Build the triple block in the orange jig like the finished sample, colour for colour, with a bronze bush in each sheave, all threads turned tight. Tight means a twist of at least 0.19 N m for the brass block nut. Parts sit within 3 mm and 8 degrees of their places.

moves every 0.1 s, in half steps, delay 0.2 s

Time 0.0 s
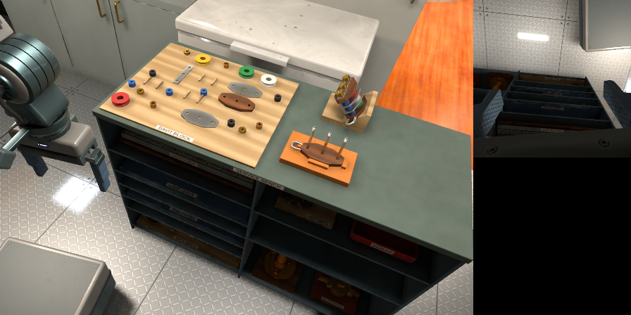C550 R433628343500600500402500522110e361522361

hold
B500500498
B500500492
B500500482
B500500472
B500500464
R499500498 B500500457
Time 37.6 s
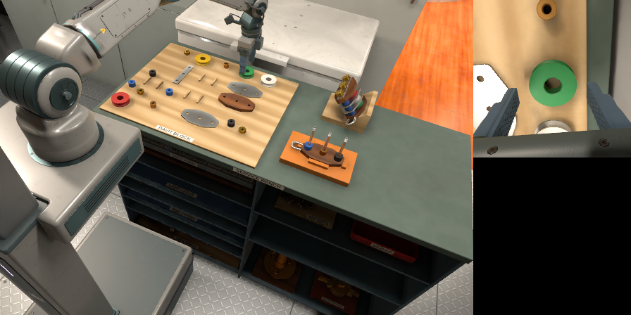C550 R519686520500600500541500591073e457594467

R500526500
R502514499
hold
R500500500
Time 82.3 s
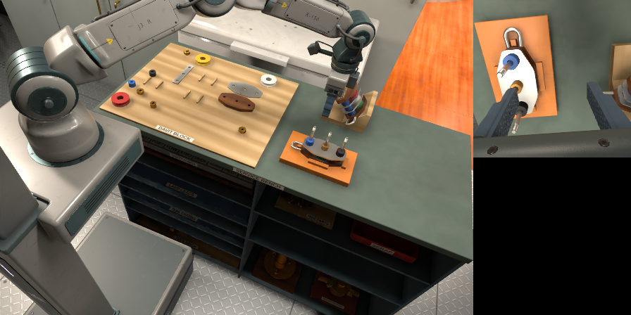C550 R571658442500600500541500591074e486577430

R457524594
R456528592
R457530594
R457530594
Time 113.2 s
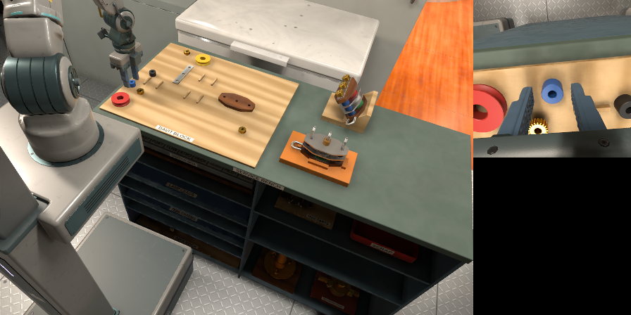C550 R418692492500600499541501591040e398553462

R500498500502500499460
hold
hold
hold
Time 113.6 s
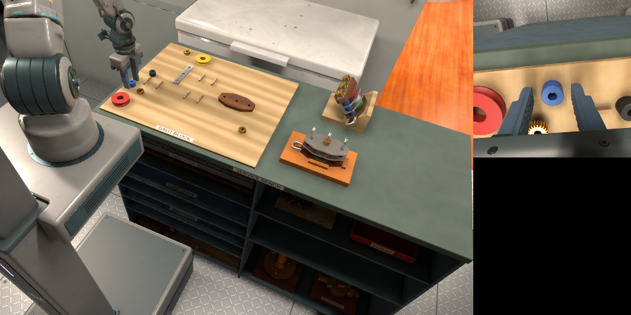C550 R418692492500600500541500591040e398553461

hold
hold
hold
hold
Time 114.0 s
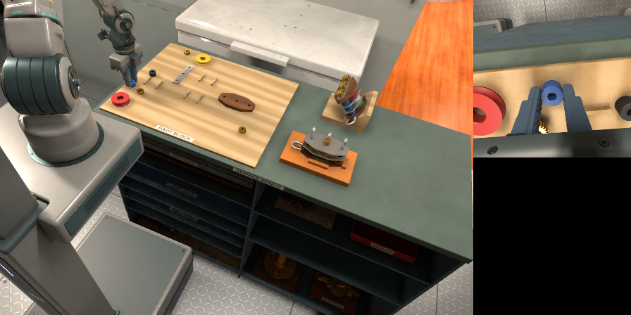C550 R418692492500600500541500591022e398553461

R502496499
R504480499
R509460495
R534446483
R565442469
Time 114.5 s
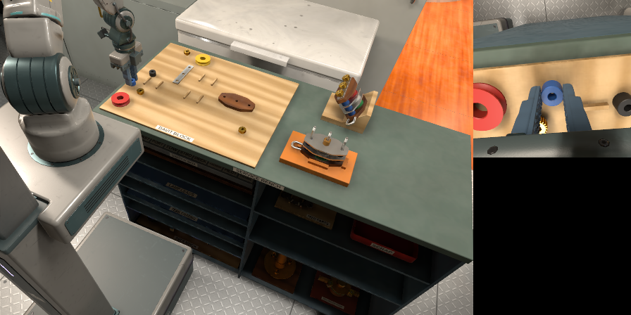C550 R419688492500600500541500591022e398550459

R587452458
R595466453
R599476451
R601480451e556486483
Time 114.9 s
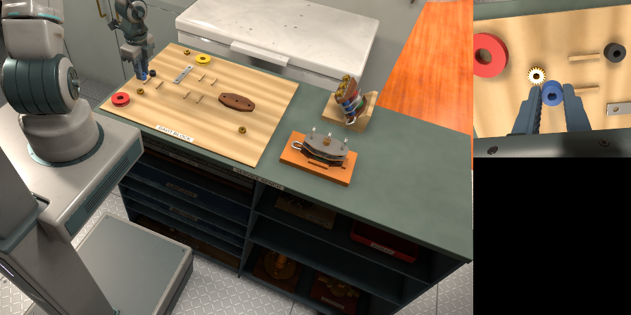C550 R435677484500600501541499591022e407542452

R600480449e554490484
R599480451e557492480
R601482451e559494480
R601482451e559496480
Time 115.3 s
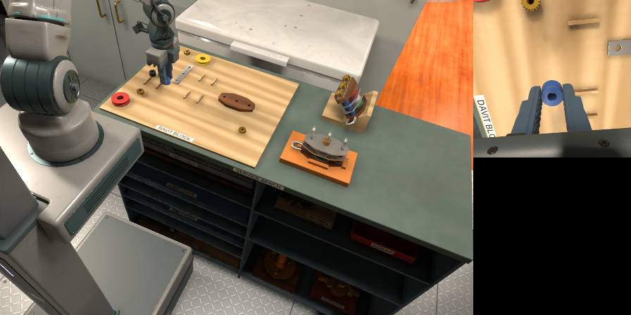C550 R454674475500600501541499591022e417540449

R599480451e556498479
R599480451e554500479
R601482451e555504481
R601482451e555506481
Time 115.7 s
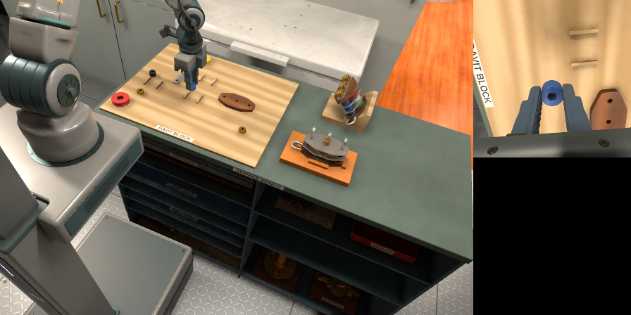C550 R478669464500600501541499591022e432538443

R599482451497500499500e553510482
R599480451e553512482
R599480451e553514482
R601480451e555518481
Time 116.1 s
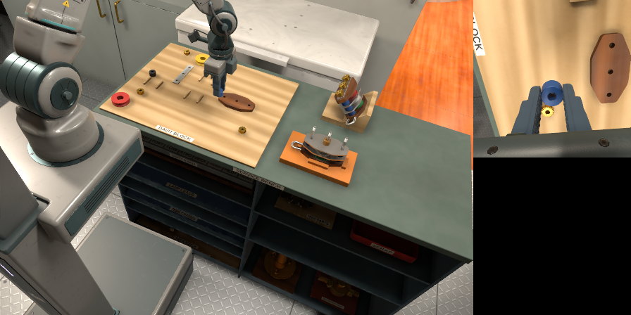C550 R500665454500600500541500591022e444540439

R601482451e556522483
R599482451
R599482451
R599482451
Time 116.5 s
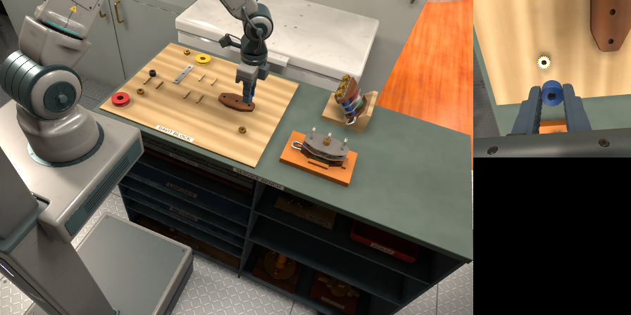C550 R521661444500600500541500591022e456545435

R601482451
R602484453500500500500
R600488453
R594492455
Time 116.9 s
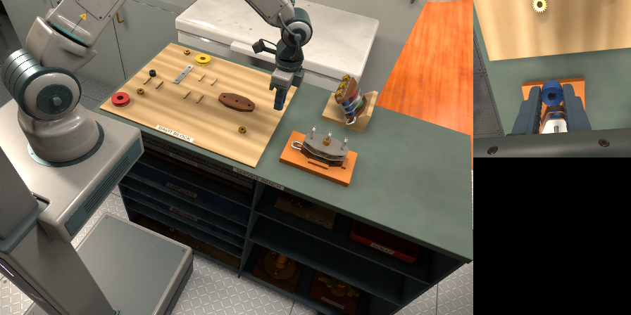C550 R543657434500600500541500591022e469552430

R581500460
R565510469
R542522480
R520524490
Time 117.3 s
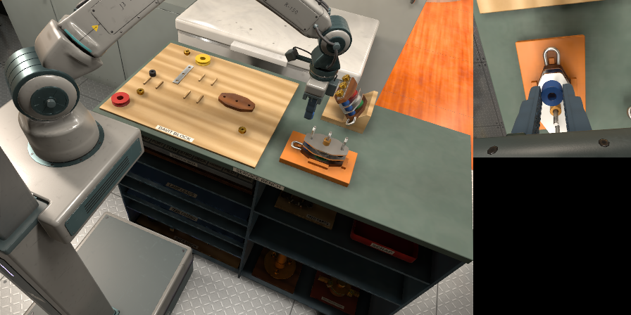C550 R561657425500600500541500591022e481562424

R506516498
hold
hold
hold
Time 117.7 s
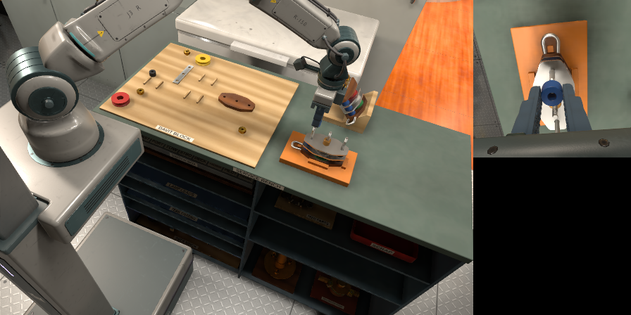C550 R563661424500600500541500591022e483566424

R500504500
R498508501
R498514501
R500516500
R499512498
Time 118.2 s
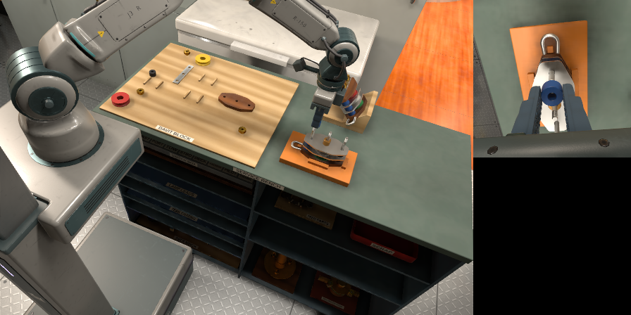C550 R563662424500600500541500591022e484566424

hold
R500500500
hold
R500504500
R500524500
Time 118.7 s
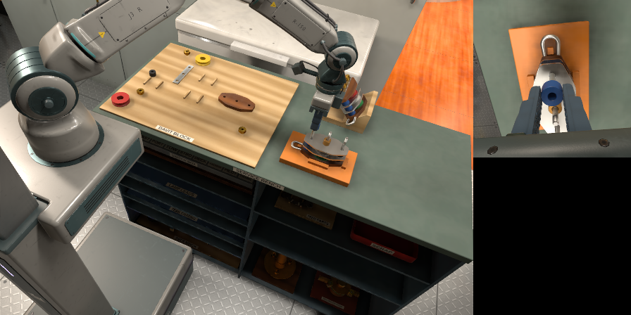C550 R563664424500600500541500591022e484567424

R500544500
R500552500
R500546500500500500511
R500526500
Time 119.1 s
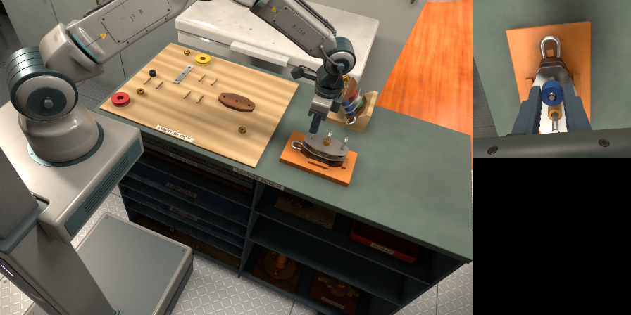C550 R563670424500600500541500591022e486571424

R500508500
hold
R498496501
R500478500
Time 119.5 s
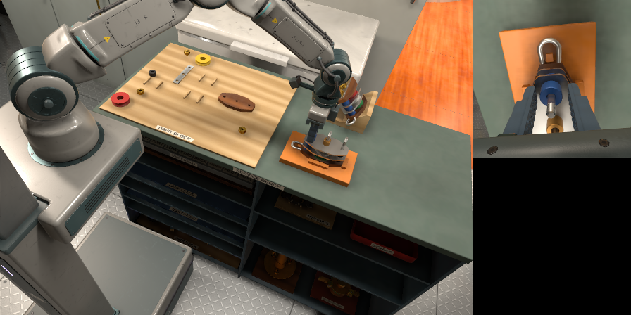C550 R563675424500600500541500591033e487573424

R498454501
R490428506500498500500
R476416516500494500500
R449436534500486500500
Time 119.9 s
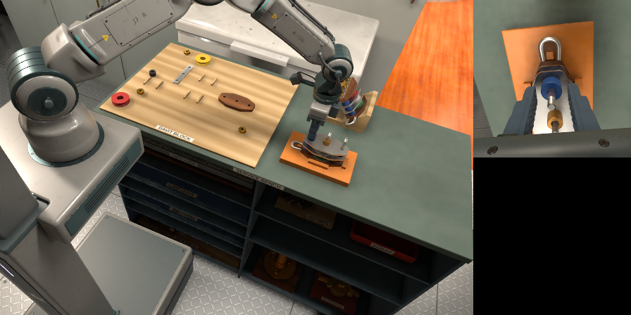C550 R563668424500600500541500591033e484567424

R423466551500480500507e439440530
R408490561501476502500
R406498563498474501500
R408506563498474501500
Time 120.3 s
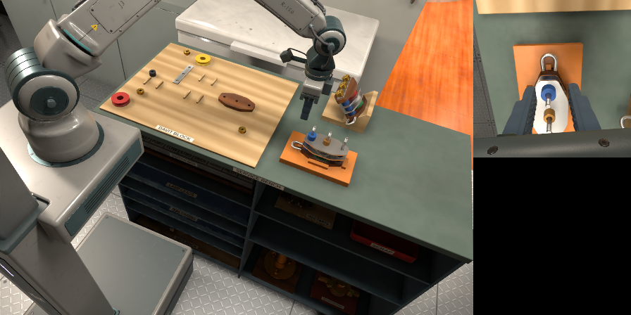C550 R551657432501600500530500595040e472554429

R408508563500476500500
R406512562501476502500
R406514562501474502500
R408516561500474500500
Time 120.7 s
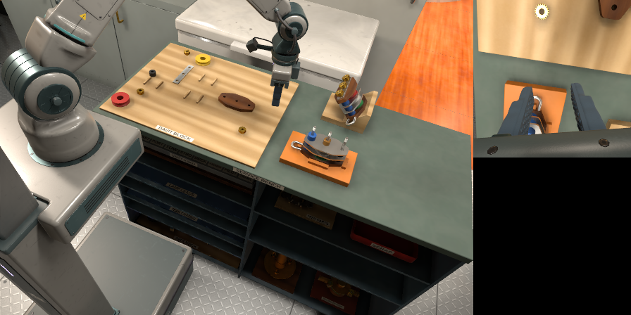C550 R531658446501600500512500599040e460546433

R408516563500476500500
R408516561500476500500
R408520561499474503500
R410520562499474503500
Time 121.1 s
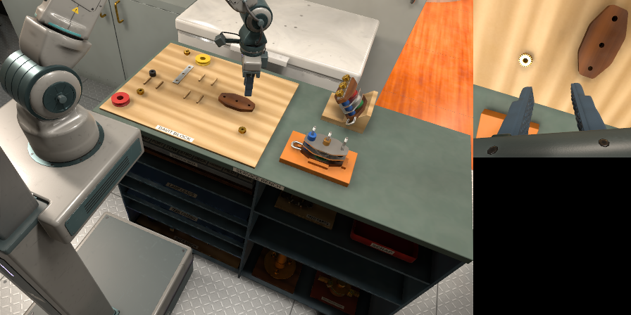C550 R511662458501600500493500600040e450542437

R410520562500476500500
R408518561500476500500
R408518561500476500500
R408518563500476500500
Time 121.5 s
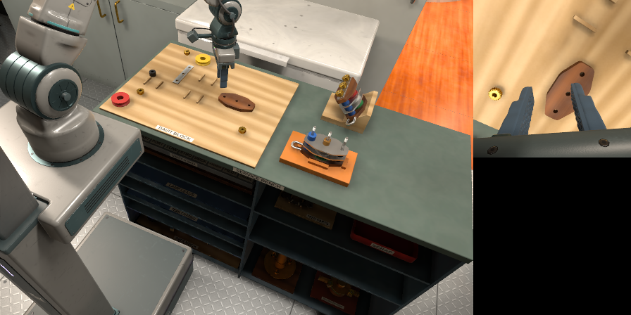C550 R491666471500600500475500597040e441541442

R408520563501474502500
R408520561501474502500
R410520560500476500500
R410520562500476500500
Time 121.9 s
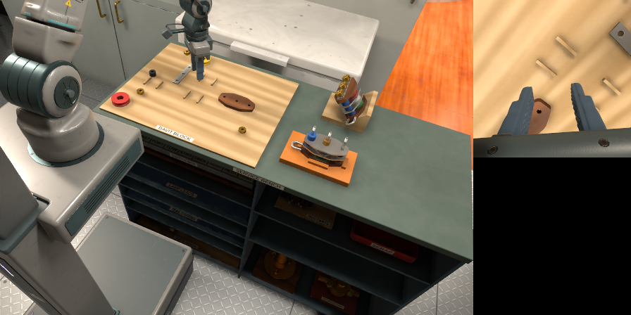C550 R471670484500600500457500590040e432542448

R408520563500474500500
R410526560500474500500
R413530559500476500500
R420536554501478502500
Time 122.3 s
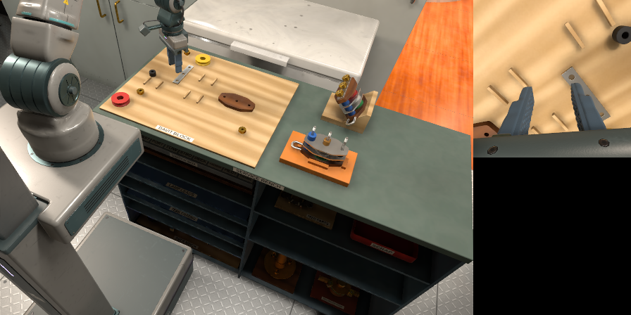C550 R452675497500600499441501581040e422546454

R432540545503480501500
R452536531502486499500
R471528520500494500500
R486514509
